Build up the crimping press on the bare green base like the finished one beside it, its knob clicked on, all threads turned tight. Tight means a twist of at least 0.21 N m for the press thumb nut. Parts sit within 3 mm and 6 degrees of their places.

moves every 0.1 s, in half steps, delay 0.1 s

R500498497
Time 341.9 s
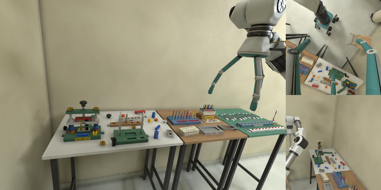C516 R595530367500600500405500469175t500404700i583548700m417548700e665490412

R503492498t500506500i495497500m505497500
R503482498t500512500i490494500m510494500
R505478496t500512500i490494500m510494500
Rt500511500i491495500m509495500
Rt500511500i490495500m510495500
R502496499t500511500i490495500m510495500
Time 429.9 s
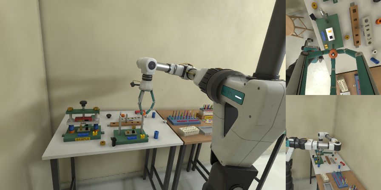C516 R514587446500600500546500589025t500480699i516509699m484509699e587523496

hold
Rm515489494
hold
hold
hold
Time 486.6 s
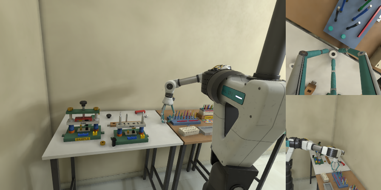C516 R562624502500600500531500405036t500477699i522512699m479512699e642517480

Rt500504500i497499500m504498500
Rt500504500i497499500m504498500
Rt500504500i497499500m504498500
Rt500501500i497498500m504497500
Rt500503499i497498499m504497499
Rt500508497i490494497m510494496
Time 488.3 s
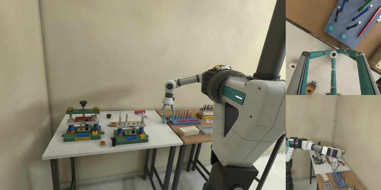C516 R562623501500600500531500405023t500484698i517510699m485510699e642517480

R449424436500488500500e481500511
R427418412500480500500e465500523
R415412399500474500500e446500531
R408410389500470500500e432504539
R407408385500468500500e416508544
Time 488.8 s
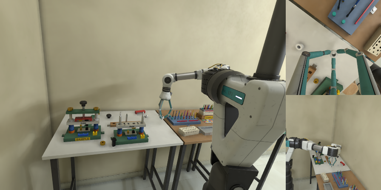C516 R550608488500600500541500409023t500484698i517510699m485510699e635516484

R407408385500466500500e398514546
R405408386499464498500t500511497i483493494m516489493e385516549
R405408386499466498500e371514546
R407408385498466501500e358516538
R407410385498470501500e347516531
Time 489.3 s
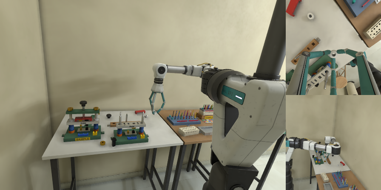C516 R531590465500600500561500421023t500483698i516510698m484509699e612519493

R412416388498472501500i485491495m518490493
R428452407500480500500
R448494431500486500500
R471528459
R488542479
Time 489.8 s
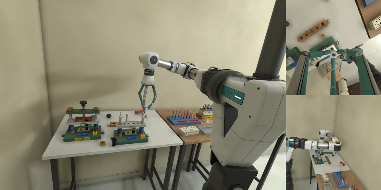C516 R515580447500600500573500432023t500483699i516510698m484509699e587522496

R499536491
R499524496
hold
R502504496
R503500498i485492495m518491493
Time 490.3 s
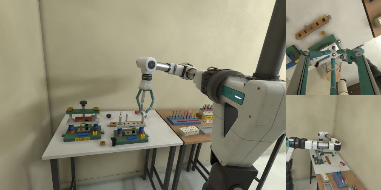C516 R514586446500600500574500432023t500483699i516510698m484509699e586522496

hold
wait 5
R503498498
hold
hold
hold
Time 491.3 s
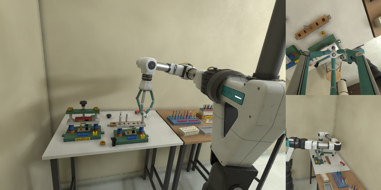C516 R514586446500600500574500432023t500483699i516510699m484509699e587522496

R503498498
R505500496
R503502498
R503504498
hold
R502504496
R502504496
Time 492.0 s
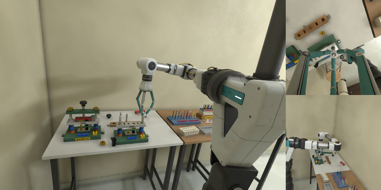C516 R514587446500600500574500432023t500483699i516510699m484509699e587522496

R502506496
R500506497
hold
hold
hold
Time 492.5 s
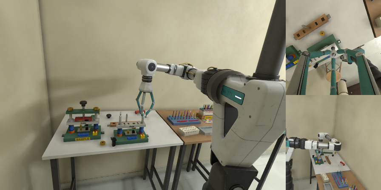C516 R514589446500600500574500432023t500483699i516510699m484509699e587522496

R503498498
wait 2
R502516499
R502534499
R502548499
R502550499
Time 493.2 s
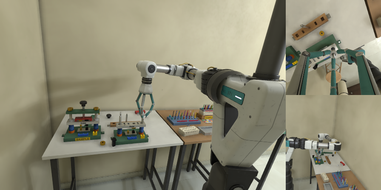C516 R514593446500600500574500432023t500483699i516510699m484509699e587523496

R502542499
R502532499
hold
hold
hold
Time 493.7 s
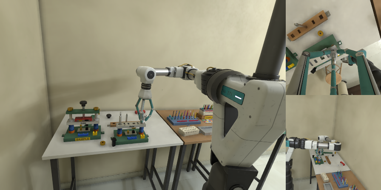C516 R514600446500600500574500432023t500484699i516510699m484510699e588523496

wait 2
R502502499
R502504499t499510497i485491494m519491493
R502506499
R500506497
R500510497
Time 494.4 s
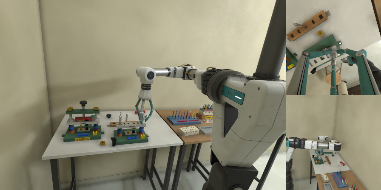C516 R514600446500600500574500432023t500484698i516510698m484510699e588523496

R502512496
hold
R500498500
hold
hold
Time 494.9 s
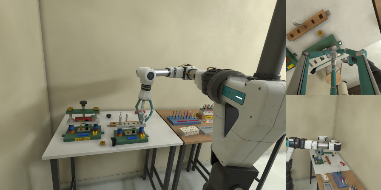C516 R514601446500600500574500432023t500483699i517509698m485510698e587523496

hold
hold
Rt499510497i484493495m517490493
R503498500t500506499i491496498m510494497
Rt500501500i499499500m501499500
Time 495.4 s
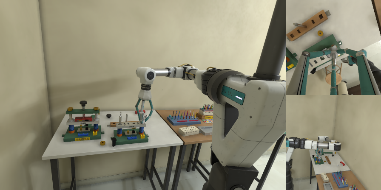C516 R514600446500600500574500432024t500484699i517510698m484510698e587523496

R502496499t500499500i501500500m500501500
Rt500498500i502500500m500501500
Rt500497500i502501500m499501500
Rt500497500i502501500
Rt500497500m498501500
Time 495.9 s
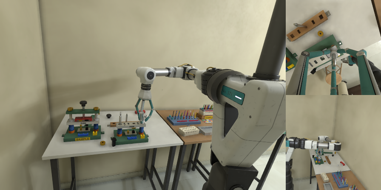C516 R514600446500600500574500432030t500480699i519511698m482512699e588523496

hold
Rt500498500
Rt500497500m499500500
R500498497t500494500i504503500m495502500
R498498494500502500500t500489500i509506501m490505500
R494498492t500485500i513508501m487507500
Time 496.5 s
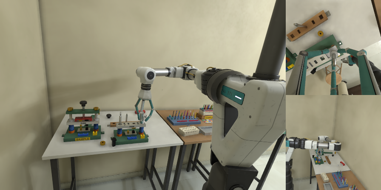C516 R514600446500600500574500432039t500474699i522513699m478514699e587523496

hold
R495498494502502499500i506503500
hold
hold
hold
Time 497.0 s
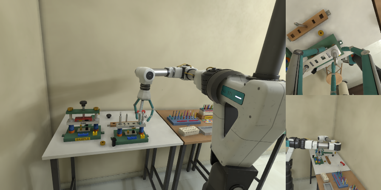C516 R513600445500600500573500431066t500460699i534520699m466520699e585524496

hold
R503496498
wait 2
R502512496
R502524496
R502530496
R502526499
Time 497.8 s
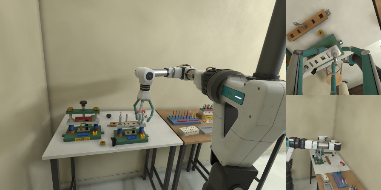C516 R513603445500600500573500431066t500460699i534520699m466520699e585524496

R502518499
R502510499
R502504496
hold
hold
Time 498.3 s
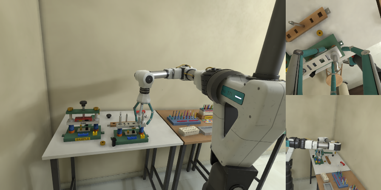C516 R513606445500600500573500431066t500460699i534520699m466520699e585524496

hold
R502498499498500501500t500502500i498499500m502499500
Rt500504500i496498500m504497500
hold
Rt500504500i496498500m504497500
Rt500501500m502499500
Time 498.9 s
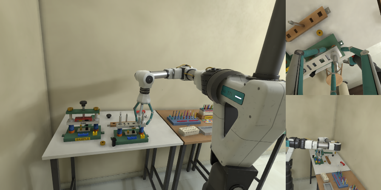C516 R513606445500600500573500431058t500464699i531518699m470517699e585524496

Rt500505500i492495499m507496499
Rt500499500i500499500m500500501
Rt500504500i495497499m505497499
Rt500498500i505503500m495503500
R502498496t500495500i507504500m493504500
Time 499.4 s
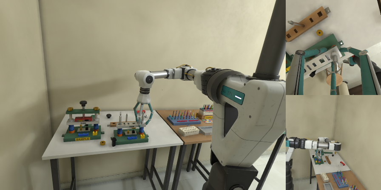C516 R513606445500600499573500431050t500467699i527515699m474515699e585524496

Rt500493500i508505500m492505500
Rt500496500i504502500m496502500
hold
hold
R503498493i499500500
R503498490
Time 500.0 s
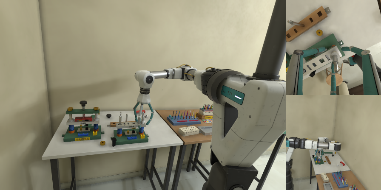C516 R513606445500600499573500431066t500461699i534520699m466520699e585524496

R505498489
hold
R504496492
hold
Rt500501500
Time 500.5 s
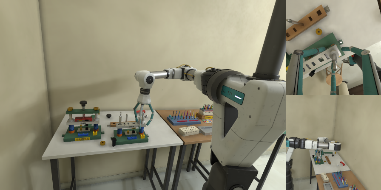C516 R514606444500600500573500431066t500460699i533520699m466520699e585524496

R504498495
hold
hold
hold
hold
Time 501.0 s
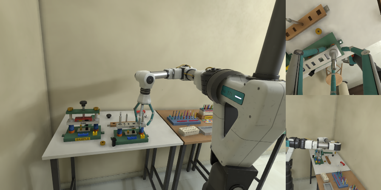C516 R514606444500600500573500431066t500461699i533520699m466520699e585524496

hold
R502474496t500501501
R502446496
R502410496
R503386500i498499501m502499501
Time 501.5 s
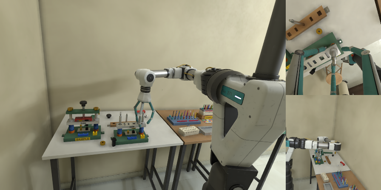C516 R514600443500600499573500431065t500462700i533520699m466520699e585524496

R503370515500496500500i493496500m507496500
R507372537500492500500i490494500m510494500
R513414577502486499500t500506499i496498499m504498499
R519464615502480499500t500512498i493496498m507496498
R522508644502474499500t500505499i498499500m503499500e600490495
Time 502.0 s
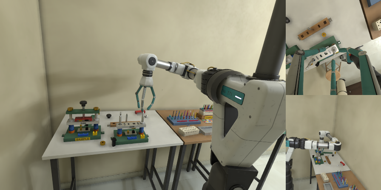C516 R515580453500600500577500436048t500468699i525515699m474515699e592521496

R525528657500470500500t500504501
R524538660500466500500t500501501i500499501m501500501
R525540662501464502500t500507499i493496499m506496499
R524540663503464500500t500501499i501500500m500499500
R524540663503464500500t500501500i502501500m498501500
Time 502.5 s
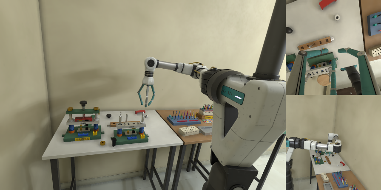C516 R519587485500600499589499455034t500475699i520511699m480511699e608519494

R524542660503466500500t500498501i504502501e524502495
R523548656503466500500
R521572632501470502500
R518598603503474500500
R511612563503482500500
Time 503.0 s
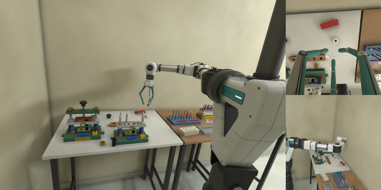C516 R523600514500600499597499475042t500473700i524513699m477514699e610519494

R505612531
R504594509
R503570500
R503544498
R502526496501500502500
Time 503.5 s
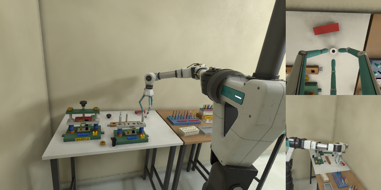C516 R524618519500600500598499479042t500473700i524513699m477514699e606519494

hold
hold
hold
hold
R502510499
R502522499
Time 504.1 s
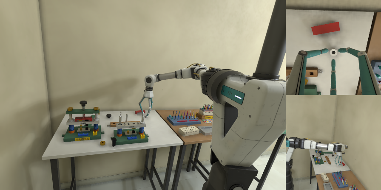C516 R524620519500600500598500479042t500473700i524513699m477514699e606520494

R500526497
R502522496
R502512496
hold
hold
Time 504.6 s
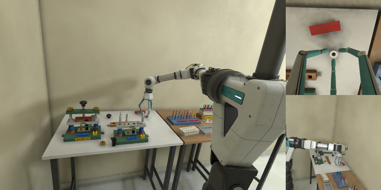C516 R524624519500600500598500479042t500473700i524513699m477514699e605520495

Rt500503500i498499500m501499501
Rt500505500i496498500m503498501
Rt500505500i496498500m504498500
Rt500505500i496498500m505497500
Rt500505500i496498500m505497500
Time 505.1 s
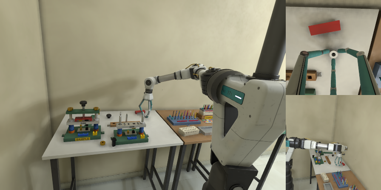C516 R524625519500600500598500479032t500479699i519511699m480512700e605520495

Rt500505500i496498500m504497500
Rt500505500i496498500m505497500
Rt500503499i496498499m504497499
Rt500508497i490494496m511494496
Rt500513495i484490493m517490493
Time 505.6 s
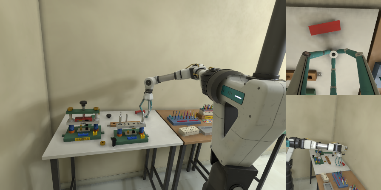C516 R524625519500600500598500479025t500482699i517510700m483510700e605520495

Rt500514495i483489493m518489492
Rm517489493
R500498497t500513496
hold
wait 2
R500478493
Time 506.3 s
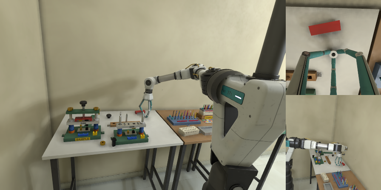C516 R524625519500600500598500479023t500483699i516510699m485510699e605520495

R496456484500498500500e509502499
R482440458500494500500e504504499
R469434429500490500500e496506501
R454432402500486500500
R443430383500482500500
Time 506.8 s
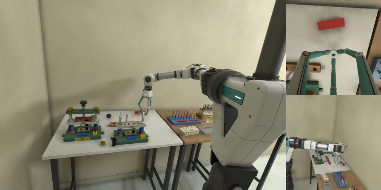C516 R519615510500600500599500484023t500483699i516510699m485510699e605520495

R439428374500478500500
R437428368500476500500
R436428366500474500500
R436426366500474500500
R437426368499472498500
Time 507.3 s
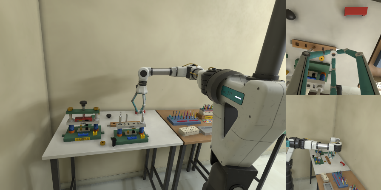C516 R506601485499600500600501500023t500483699i516510699m485510699e595522496

R437426368499472498500
R439428367499472498500
R436428366500474500500e391504492
R436426366500474500500i484489494m516488494e382498484
R437426368500476500500
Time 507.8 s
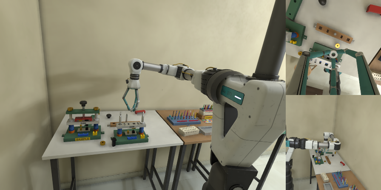C516 R493587459500600500598500518023t500483699i516510699m485510699e573524495

R438428370500478500500
R443440376500482500500
R454476402498486501500
R472516434
R487542465
